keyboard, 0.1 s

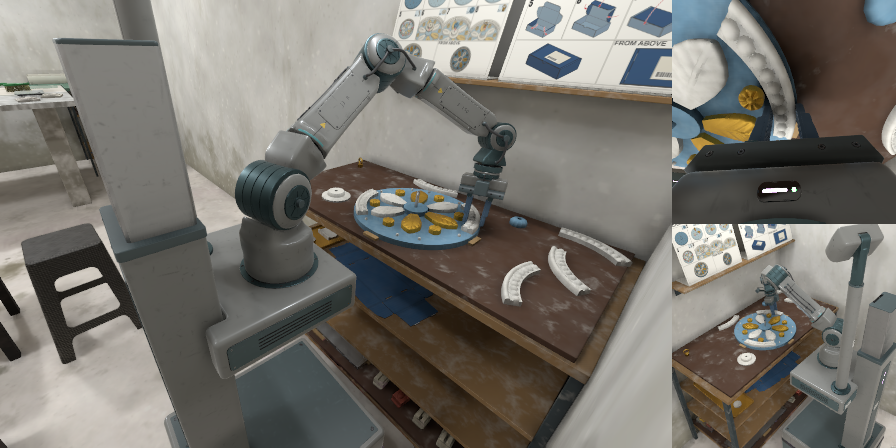R 392 408 774, -8 99 -15, 86 -1 -51, 33. Base. Camera 458, 1 49 87, 100 -2 0

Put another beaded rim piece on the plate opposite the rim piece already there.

> f1 x10
